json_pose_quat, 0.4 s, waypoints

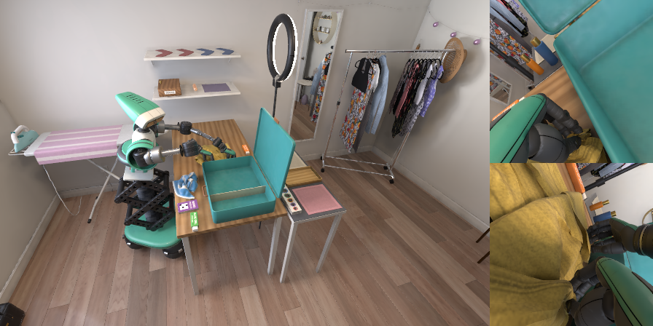R 497 -8 811, 7 -46 -89, 100 9 4, 0, tips 12 45 120, 22 55 125, 4 56 127, -13 52 122, -28 54 110. L 675 -20 808, 0 -4 -100, -100 0 0, 0, tips 16 -42 124, 24 -55 127, 5 -53 125, -13 -52 122, -29 -55 110. Base. Camera 339 -1525 1895, 23 78 -58, 96 -27 2
{"right": {"position": [0.497, -0.008, 0.811], "rotation": [0.188, 0.659, 0.713, -0.148], "gripper": 0.000, "thumb": [0.012, 0.045, 0.120], "index": [0.022, 0.055, 0.125], "middle": [0.004, 0.056, 0.127], "ring": [-0.013, 0.052, 0.122], "little": [-0.028, 0.054, 0.110]}, "left": {"position": [0.675, -0.020, 0.808], "rotation": [0.014, 0.706, -0.708, 0.013], "gripper": 0.000, "thumb": [0.016, -0.042, 0.124], "index": [0.024, -0.055, 0.127], "middle": [0.005, -0.053, 0.125], "ring": [-0.013, -0.052, 0.122], "little": [-0.029, -0.055, 0.110]}, "base": [0.000, 0.000, 0.000]}

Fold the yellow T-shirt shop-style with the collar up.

{"right": {"position": [0.499, -0.008, 0.814], "gripper": 0.033, "thumb": [0.015, 0.024, 0.124], "index": [0.021, 0.070, 0.125], "middle": [0.004, 0.070, 0.125], "ring": [-0.012, 0.070, 0.121], "little": [-0.027, 0.070, 0.109]}, "left": {"position": [0.675, -0.020, 0.811], "gripper": 0.033, "thumb": [0.015, -0.024, 0.125], "index": [0.020, -0.070, 0.126], "middle": [0.004, -0.070, 0.125], "ring": [-0.013, -0.070, 0.121], "little": [-0.028, -0.072, 0.109]}}
